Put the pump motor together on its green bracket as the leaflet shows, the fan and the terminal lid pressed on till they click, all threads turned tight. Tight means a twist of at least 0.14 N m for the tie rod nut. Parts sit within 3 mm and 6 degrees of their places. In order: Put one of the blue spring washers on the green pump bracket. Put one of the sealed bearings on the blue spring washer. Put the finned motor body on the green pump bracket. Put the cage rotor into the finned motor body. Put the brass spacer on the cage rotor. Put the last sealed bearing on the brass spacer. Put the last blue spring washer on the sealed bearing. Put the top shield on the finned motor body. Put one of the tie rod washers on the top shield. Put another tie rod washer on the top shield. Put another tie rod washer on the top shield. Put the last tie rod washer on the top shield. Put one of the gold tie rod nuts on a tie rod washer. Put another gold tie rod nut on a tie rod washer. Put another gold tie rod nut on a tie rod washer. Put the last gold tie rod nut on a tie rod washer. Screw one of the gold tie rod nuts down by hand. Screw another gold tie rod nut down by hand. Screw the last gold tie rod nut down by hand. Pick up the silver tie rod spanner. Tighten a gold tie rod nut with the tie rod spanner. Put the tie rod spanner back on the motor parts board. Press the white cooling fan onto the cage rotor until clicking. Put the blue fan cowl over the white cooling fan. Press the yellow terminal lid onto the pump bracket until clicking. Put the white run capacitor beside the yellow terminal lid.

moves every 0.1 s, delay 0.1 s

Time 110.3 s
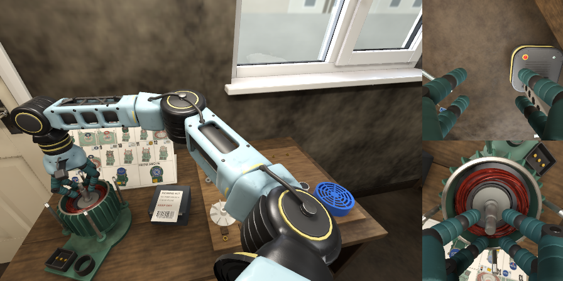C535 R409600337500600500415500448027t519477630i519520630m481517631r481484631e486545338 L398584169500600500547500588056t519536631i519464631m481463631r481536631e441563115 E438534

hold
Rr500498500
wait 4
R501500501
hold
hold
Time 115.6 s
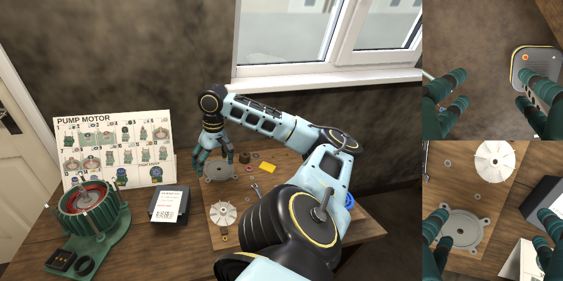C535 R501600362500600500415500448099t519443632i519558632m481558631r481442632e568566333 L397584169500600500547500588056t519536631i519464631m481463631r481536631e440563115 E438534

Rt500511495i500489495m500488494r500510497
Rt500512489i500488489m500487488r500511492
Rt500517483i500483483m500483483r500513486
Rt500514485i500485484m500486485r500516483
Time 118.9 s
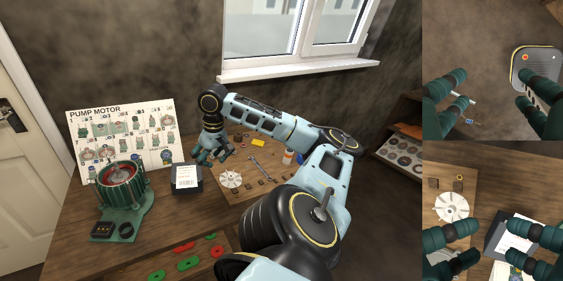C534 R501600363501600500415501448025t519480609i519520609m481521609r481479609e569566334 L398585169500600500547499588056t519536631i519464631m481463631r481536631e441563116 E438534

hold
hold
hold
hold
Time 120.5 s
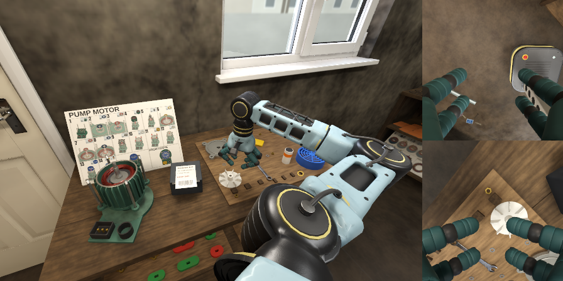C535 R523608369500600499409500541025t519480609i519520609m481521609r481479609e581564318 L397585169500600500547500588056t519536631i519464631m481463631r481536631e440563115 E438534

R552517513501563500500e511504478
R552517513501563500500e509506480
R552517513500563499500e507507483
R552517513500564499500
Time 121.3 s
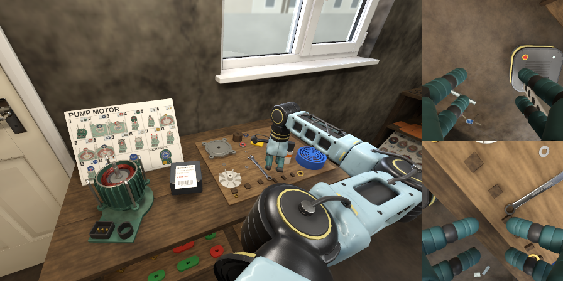C535 R558619378499600499534501594025t519480609i519521609m481521609r481479609e586567308 L397585169500600500547500588056t519536631i519464631m481463631r481536631e440563115 E438534

R551516513501564499500
R551517514500564499500
R551517514500563499500
R550516514500562499500
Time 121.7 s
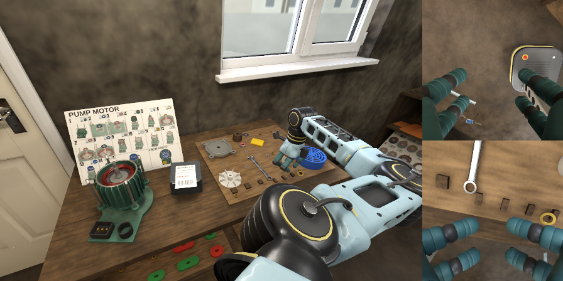C535 R572624382499600500582501557025t519480609i519521609m481521609r481479609e586569307 L397584169500600500547500588056t519536631i519464631m481463631r481536631e440563115 E438534

R548515513501559499500
R542514511501553499500e493507513
R529509507501537499500e495505509
R515505504e497503506
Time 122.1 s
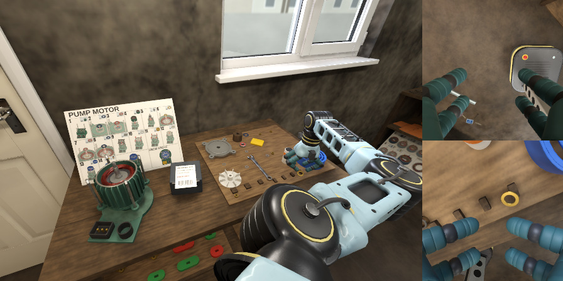C535 R590630387499600499599501486025t519480609i519521609m481521609r481479609e584571311 L397584169500600500547500588056t519536631i519464631m481463631r481536631e440563115 E438534

R505501502e499501502
Re500500501
hold
R500499500500500499500
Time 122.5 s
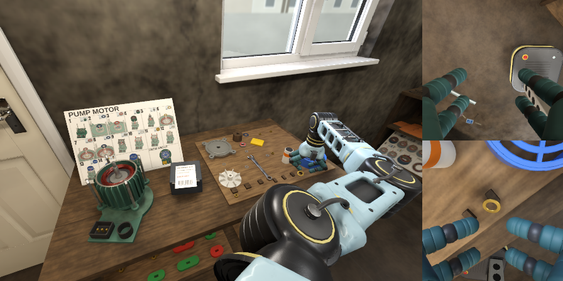C535 R594631388499600500595501469025t519480609i519521609m481521609r481479609e583571312 L397584169500600500547500588056t519536631i519464631m481463631r481536631e440563115 E438534

hold
hold
R501498501497488500500
R501497503494474501500
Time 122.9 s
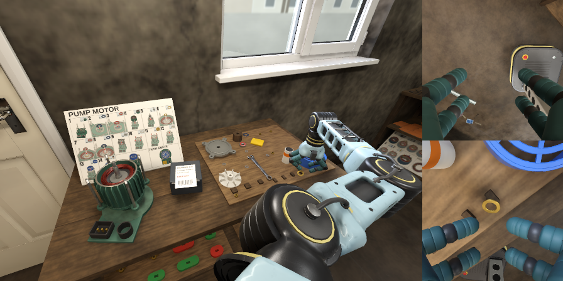C535 R594631388500600500595500469025t519480609i519521609m481521609r481479609e583571313 L397584169500600500547500588056t519536631i519464631m481463631r481536631e440563115 E438534

R502496505490458500500
R502495506487448499500
R503494507486441496500
R502493507486438494500
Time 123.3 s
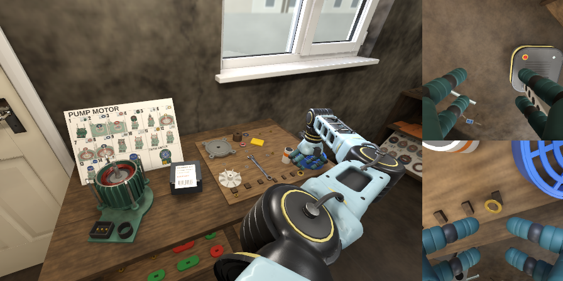C535 R595630389503599489599499513025t519480609i519521609m481521609r481479609e580568319 L397584169500600500547500588056t519536631i519464631m481463631r481536631e440563115 E438534

R502492506487437492500
R502492506488437489500
R502493505490437487500
R502494505492437486500e511491486
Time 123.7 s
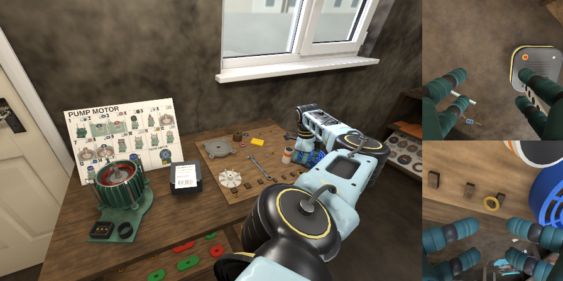C535 R596628391519597483574497568025t519480609i519521609m481521609r481479609e576564325 L397584169500600500547500588056t519536631i519464631m481463631r481536631e440563115 E438534

R502495504495437485500
R502496504497437484500
R503497503500438484500
R502497503503438485500
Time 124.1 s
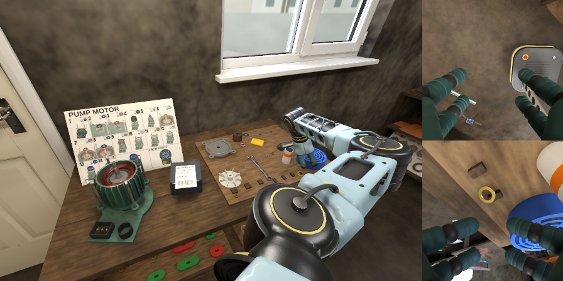C535 R597627394544590503503496600025t519480609i519521609m481521609r481479609e581561319 L397584169500600500547500588056t519536631i519464631m481463631r481536631e440563115 E438534

R502498502505441487500e522489454
R502499501506447489500
R501499500505463493500
hold
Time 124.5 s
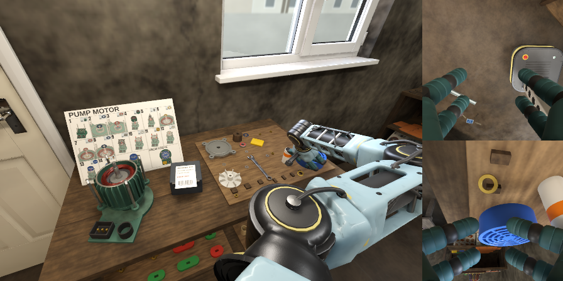C535 R598626395545582536443495582025t519480609i519521609m481521609r481479609e587557306 L397584169500600500547500588056t519536631i519464631m481463631r481536631e440563115 E438534

R500500500502492499500
hold
hold
hold
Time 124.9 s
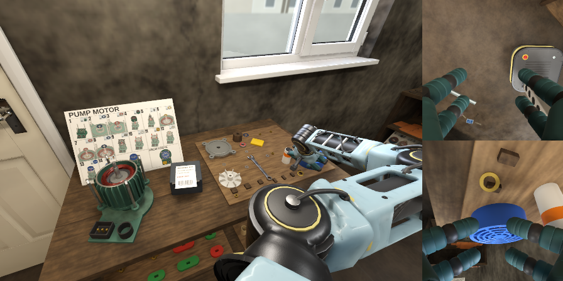C535 R598626396542580543434495575025t519480609i519521609m481521609r481479609e589556301 L397584169500600500547500588056t519536631i519464631m481463631r481536631e440563115 E438534

R501507500497499500500
R501515501494498501500
R500524501492497501500
R500529501493498501500
R500528500
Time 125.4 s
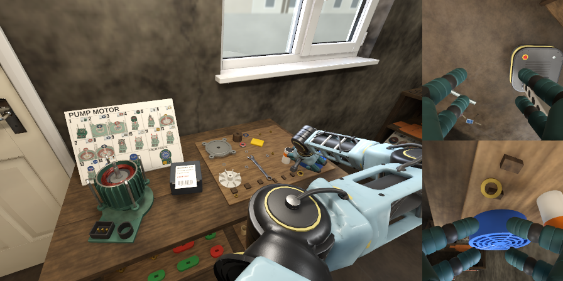C535 R598630396541583539433498574025t519480609i519521609m481521609r481479609e588557304 L397584169500600500547500588056t519536631i519464631m481463631r481536631e440563115 E438534

R500524499
R499517499e498509505
R499512499
hold
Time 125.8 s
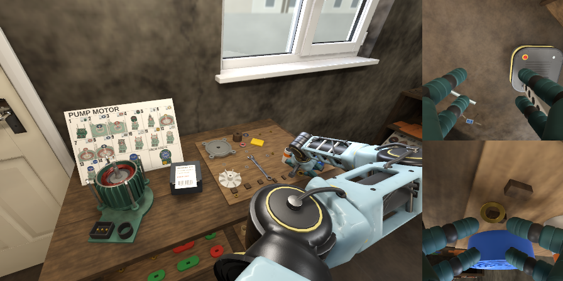C535 R598638396540584537432500573025t519480609i519521609m481521609r481479609e587559307 L397584169500600500547500588056t519536631i519464631m481463631r481536631e440563115 E438534

R500503500
hold
hold
hold
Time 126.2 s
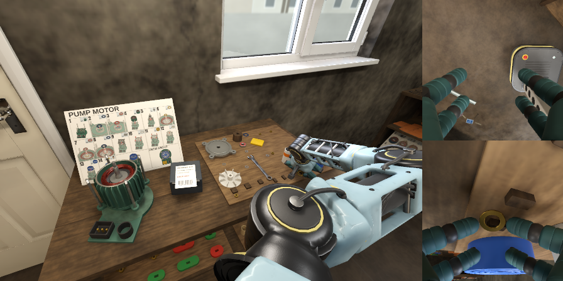C535 R598640396540584537432500573025t519480609i519521609m481521609r481479609e587560308 L397584169500600500547500588056t519536631i519464631m481463631r481536631e440563115 E438534

hold
hold
R499500500
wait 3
Rt500505500i500495500m500495500r500505500
hold
Rt500505500i500495500m500495500r500505500
Rt500505500i500495500m500495500r500505500
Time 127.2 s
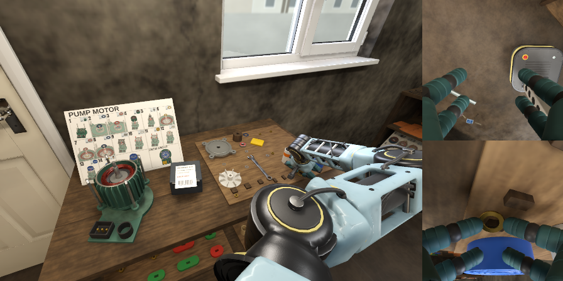C535 R598640396540584537432500573018t519483609i519517609m481518609r481482609e587560308 L397584169500600500547500588056t519536631i519464631m481463631r481536631e440563115 E438534

Rt499500500i500500499m500495500r500505500
Ri500501500m500495500r500505500
Rt500499499m500495500r500505500
Rm500495500r500505500
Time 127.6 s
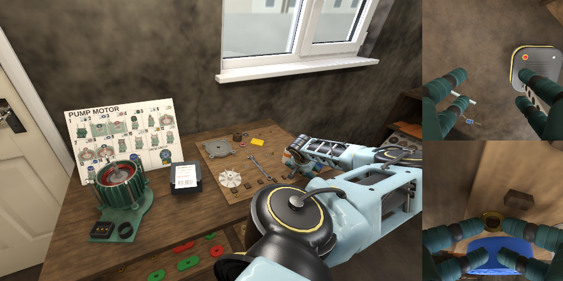C535 R598640396540584537432500573015t518485609i519516609m481511609r481489609e587560308 L397584169500600500547500588056t519536631i519464631m481463631r481536631e440563115 E438534

Rm500495500r500505500
Rm500495500r500505500
Rt500501500i500498499m500499499r500501499
Rt500503498i500495497m500498497r500502497
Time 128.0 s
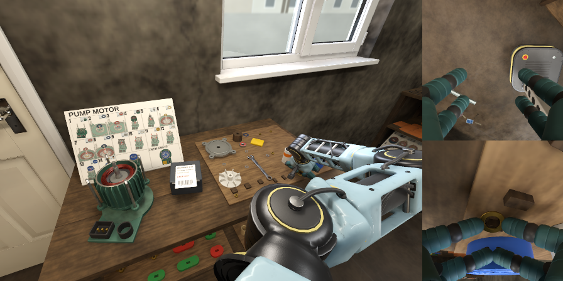C535 R598640396540584537432500573016t519484609i519516609m481507609r481493610e587560308 L397584169500600500547500588056t519536631i519464631m481463631r481536631e440563115 E438534

hold
Rm500497498r500503498
Rt500503499r500503498
hold
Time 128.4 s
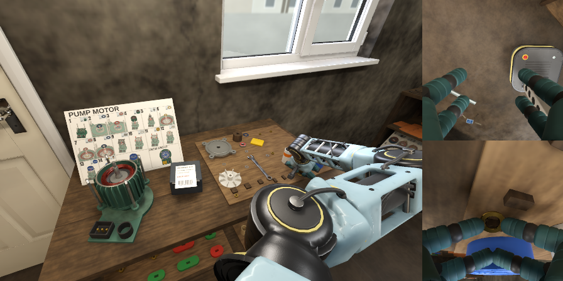C535 R598640396540584537432500573015t519485609i519515609m481506608r481494608e587560308 L397584169500600500547500588056t519536631i519464631m481463631r481536631e440563115 E438534

hold
R499495499
R498491499
R491488498499500500500
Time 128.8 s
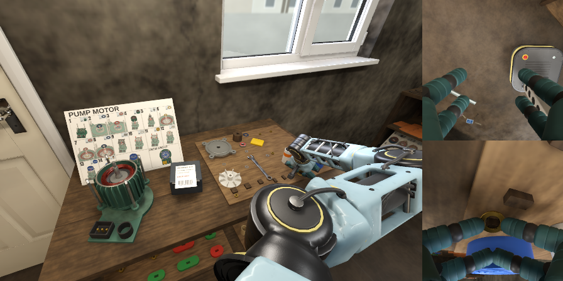C535 R598640396540584537432500573014t519485609i519515609m481506608r481494608e587560308 L397584169500600500547500588056t519536631i519464631m481463631r481536631e440563115 E438534

R483487496
R472486494499500501500
R462486492498500502500
R451484490498500503500e500497500
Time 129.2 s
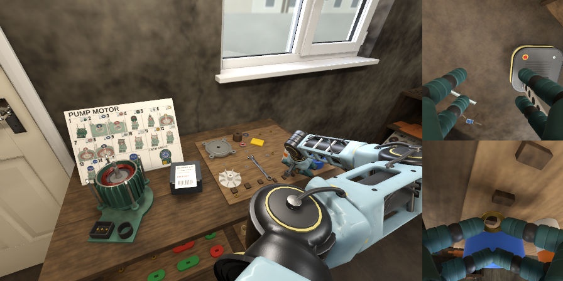C535 R592635394539585536432501573014t519485609i519515609m481506608r481494608e587558307 L397584169500600500547500588056t519536631i519464631m481463631r481536631e440563115 E438534

R442483488497500503500
R435482487497500503500
R431481486497500503500
R429481486497500503500
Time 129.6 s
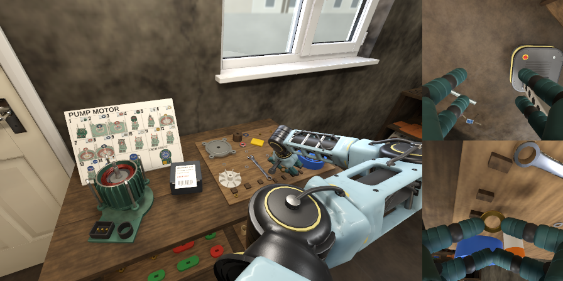C535 R577631391537586534432501573014t519485609i519515609m481506608r481494608e587557308 L397584169500600500547500588056t519536631i519464631m481463631r481536631e440563115 E438534

R428481485497499504500e490503521
R428481485497499504500e488506525
R427480485496500504500
R428480485496500503500
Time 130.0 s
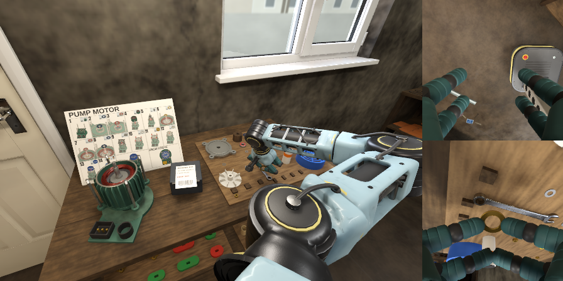C535 R554625387534589532431500573014t519485609i519515609m481506608r481494608e584557314 L397584169500600500547500588056t519536631i519464631m481463631r481536631e440563115 E438534

R427480485496500503500
R427480485497500504500
R427480485497500504500
R427480485497500504500
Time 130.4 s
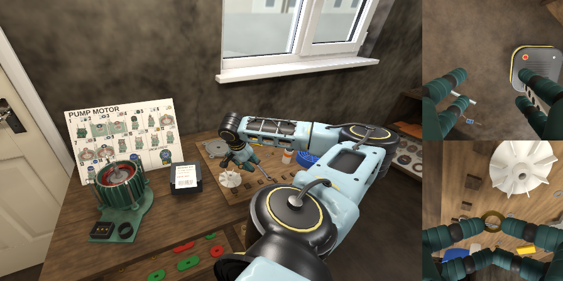C535 R531619382531591528431501573014t519485609i519515609m481506608r481494608e577558324 L397584169500600500547500588056t519536631i519464631m481463631r481536631e440563115 E438534

R428480485497500504500
R428480485497500504500
R428480485496499504500
R428480485
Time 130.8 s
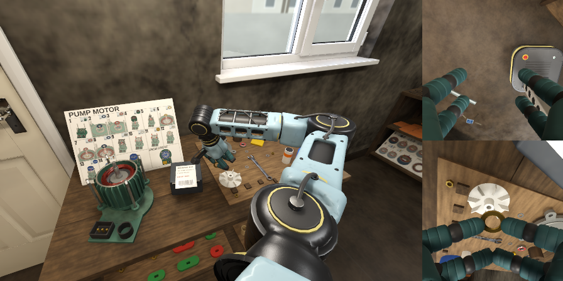C535 R508612377527593526431500573014t519485609i519515609m481506608r481494608e565558337 L397584169500600500547500588056t519536631i519464631m481463631r481536631e440563115 E438534

R428480484497499503500
R429480484497500504500
R429480484497500504500
R429480484497500504500e438491515 Le500500499
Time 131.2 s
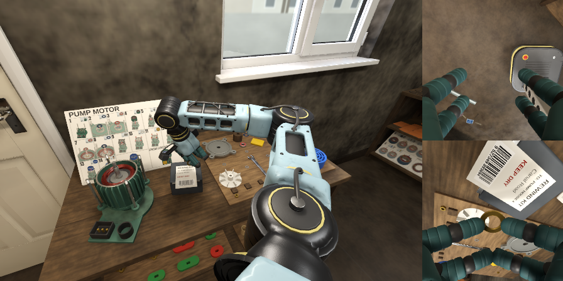C535 R482606372524595522431501573014t519485609i519515609m481506608r481494608e547557346 L397584169500600500547500588056t519536631i519464631m481463631r481536631e440563115 E438534

R429480484497499504500
R429479485498499504500
R429479485498499504500
R431481485498500504500
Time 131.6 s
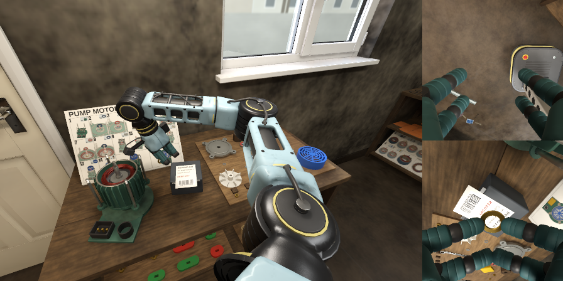C535 R462600368521596519431501572014t519485609i519515609m481506608r481494608e527554350 L398584169500600500547500588056t519536631i519464631m481463631r481536631e441562115 E438534

R433482486498500504500
R440485487498500504500
R447489489498499504500
R458494491
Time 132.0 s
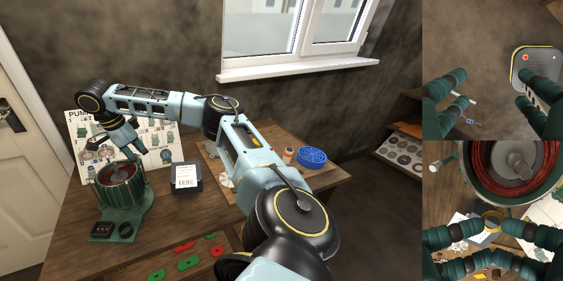C535 R441594363518597516431501572014t519485609i519515609m481506608r481494608e506551348 L398584169500600500547500588056t519536631i519464631m481463631r481536631e441562115 E438534

R467498493
R480500496500500502500
hold
hold
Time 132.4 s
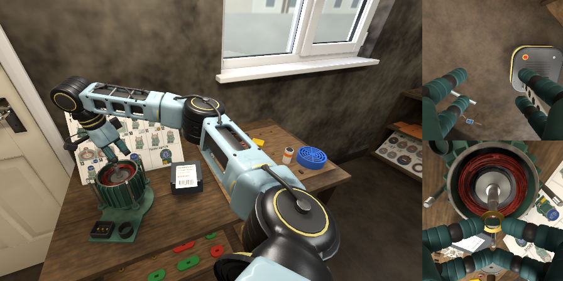C535 R428593360516598514431501572014t519485609i519515609m481506608r481494608e495551344 L398584169500600500547500588056t519536631i519464631m481463631r481536631e441562115 E438534

hold
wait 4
R502500500
hold
hold
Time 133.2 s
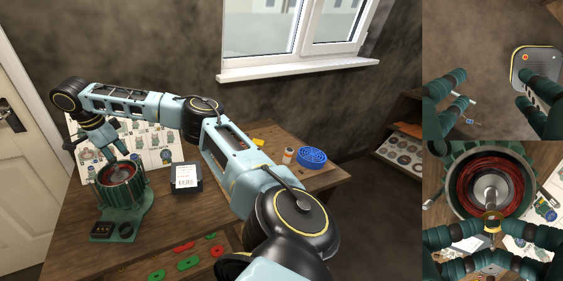C535 R427593360515598514431500572014t519485609i519515609m481506608r481494608e495551343 L398584169500600500547500588056t519536631i519464631m481463631r481536631e441562115 E438534

hold
R502503500498500501500
R502507500497500503500e505500502
R502511499496500504500
R502513499495500504500
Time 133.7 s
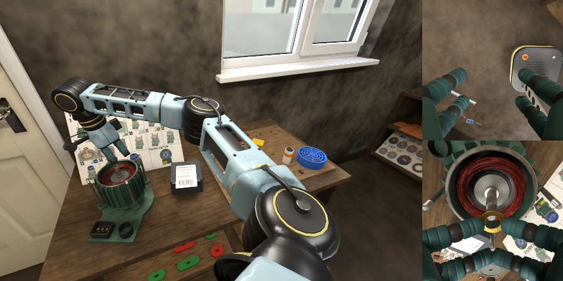C535 R428594360514598513431500572014t519485609i519515609m481506608r481494608e495551344 L398584169500600500547500588056t519536631i519464631m481463631r481536631e441562115 E438534

R502515499
R502516500
R501516500
R501515500
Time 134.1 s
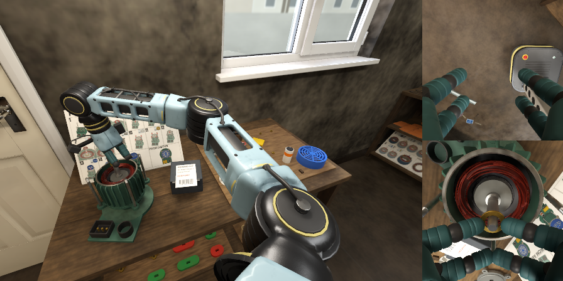C535 R428598360511599509431501572014t519485609i519515609m481506608r481494608e497552345 L398583169500600500547500588056t519536631i519464631m481463631r481536631e441562115 E438534

R501515500
R501514500
R501512500
R501510500t500504497i500496498
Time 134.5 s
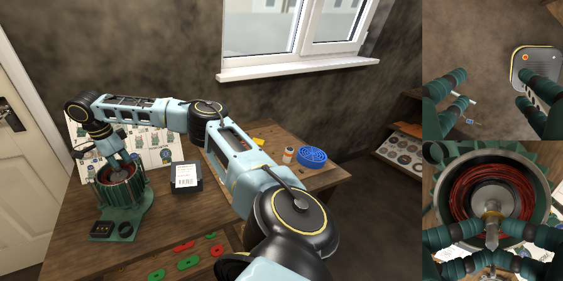C535 R428603360511599509431501572014t519485609i519515609m481506608r481494608e498554345 L398583169500600500547500588056t519536631i519464631m481463631r481536631e441562115 E438534

hold
R501503500
hold
hold
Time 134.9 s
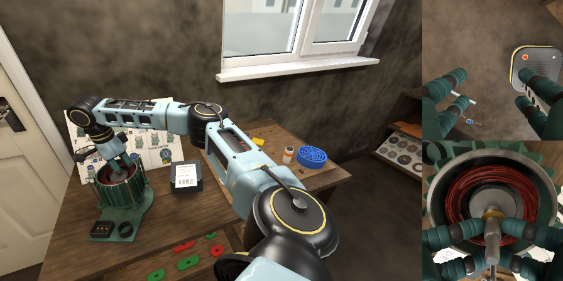C535 R428605360511599509431501572014t519486608i519516609m481506608r481494608e498555345 L398583169500600500547500588056t519536631i519464631m481463631r481536631e441562115 E438534

hold
Rt500501499i500497499m500499499r500501499
Rt500500501i500500499m500499500r500499500
Rt500498500i500502500m500502500r500498500
Rt500496500i500505500m500505500r500496500
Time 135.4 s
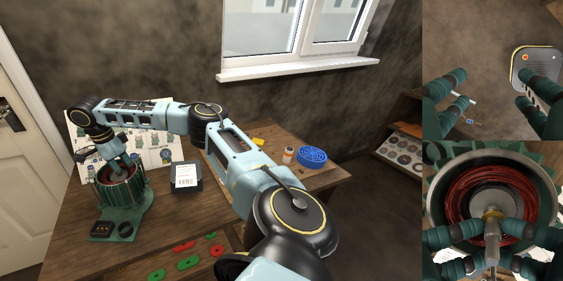C535 R428605360511599509431501572014t519485608i519516609m481506608r481493608e498555345 L398583169500600500547500588056t519536631i519464631m481463631r481536631e441562115 E438534

Rt500490500i500510501m500516500r500485500
Rt500493500i500506500
Rr500489500
Rt500499500m500505500
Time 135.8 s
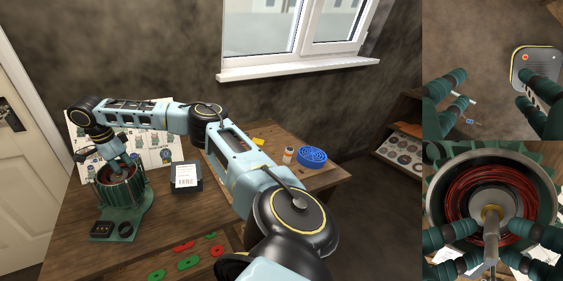C535 R428605360511599509431501572030t519477609i519523610m481518609r481482609e498555345 L398583169500600500547500588056t519536631i519464631m481463631r481536631e441562115 E438534

hold
hold
R501486500
R502473500
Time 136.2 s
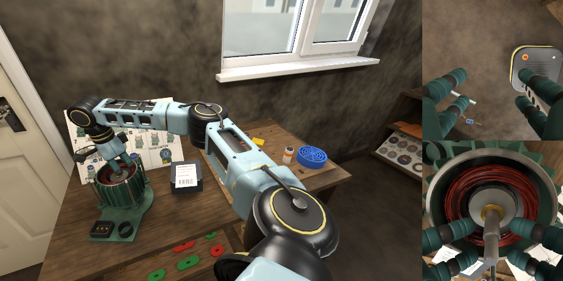C535 R428605360511599509431501572031t519476609i519524609m481523609r481477609e498555345 L398583169500600500547500588056t519536631i519464631m481463631r481536631e441562115 E438534

R506462500
R512461501
R524467503
R537478506
